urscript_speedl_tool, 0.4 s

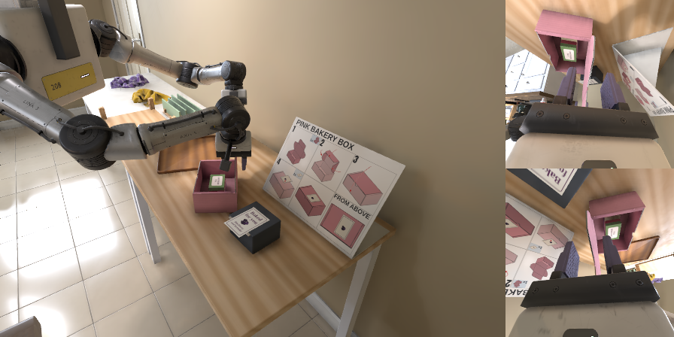R -51 439 725, -1 97 26, -100 0 -4, 41. L -67 432 1050, 2 90 -43, 100 -2 1, 42. Base. Camera 1449, 0 53 85, 100 0 0

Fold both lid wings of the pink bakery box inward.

speedl(in_tool([0.000, -0.001, -0.001, -0.01, -0.01, 0.00]), a=5) # right
rq_move(143) # right
speedl(in_tool([-0.001, 0.007, 0.022, 0.02, -0.01, -0.07]), a=5) # left
rq_move(148) # left
set_base([0.000, 0.000, 0.000])
